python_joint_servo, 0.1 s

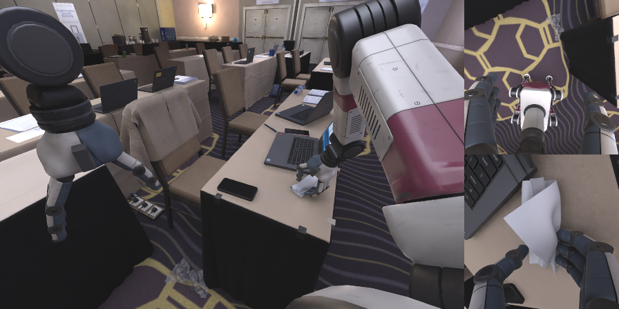R joints 146 29 -45 102 -101 35 -119, 479 -600 27, 35 1 -94, -94 -2 -35, 42, tips 0 -30 145, 23 31 146, 0 30 146, -23 29 147. L joints 141 10 75 90 123 83 -17, 531 -22 270, 0 0 -100, 0 -100 0, 126, tips 0 76 145, 23 -74 147, 0 -74 147, -23 -74 147. Torso joints 124. Camera 218 -54 520, 67 -50 -55, -60 -80 0
right.servo_j([2.541, 0.497, -0.781, 1.781, -1.765, 0.617, -2.077])
right.gripper.move(0.042)
right.move_thumb(0.000, -0.030, 0.145)
right.move_index(0.023, 0.031, 0.146)
right.move_middle(0.000, 0.030, 0.146)
right.move_ring(-0.023, 0.029, 0.147)
left.servo_j([2.457, 0.179, 1.301, 1.575, 2.154, 1.442, -0.294])
left.gripper.move(0.126)
left.move_thumb(0.000, 0.076, 0.145)
left.move_index(0.023, -0.074, 0.147)
left.move_middle(0.000, -0.074, 0.147)
left.move_ring(-0.023, -0.074, 0.147)
torso.move(0.124)

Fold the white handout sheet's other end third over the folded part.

right.servo_j([2.506, 0.462, -0.786, 1.757, -1.794, 0.633, -1.982])
right.gripper.move(0.050)
right.move_thumb(0.000, -0.034, 0.145)
right.move_index(0.023, 0.033, 0.146)
right.move_middle(0.000, 0.035, 0.146)
right.move_ring(-0.023, 0.032, 0.147)
